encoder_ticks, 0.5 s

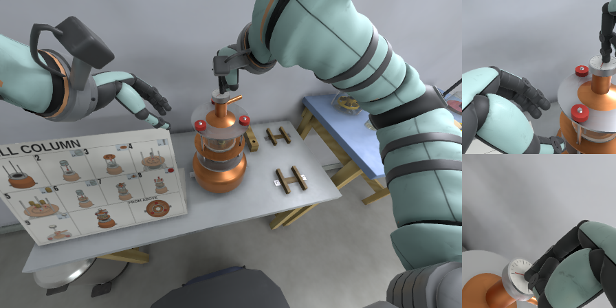R joints 95 59 -41 122 100 -115 107, 526 -92 341, 20 11 -97, 96 16 22, 0, tips 18 37 68, 14 42 105, 5 37 62. L joints 116 71 -65 133 99 -81 139, 453 32 344, 5 -57 -82, -100 -9 0, 31, tips 13 -17 104, 20 -61 106, 5 -61 105. Torso joints 143. Base. Head -14 37. Camera 212 -21 524, 59 -19 -79, -23 -97 6
3134,2715,1580,3432,3190,739,3261,0,18,37,68,14,42,105,5,37,62,3363,2853,1313,3567,3169,1125,3626,31,13,-17,104,20,-61,106,5,-61,105,143,0,0,2048,1888,2470

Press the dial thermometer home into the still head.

3175,2713,1590,3399,3241,712,3258,0,19,38,68,14,40,104,5,37,63,3364,2854,1313,3568,3170,1124,3628,32,14,-16,105,20,-61,106,5,-61,105,143,0,0,2048,1888,2471
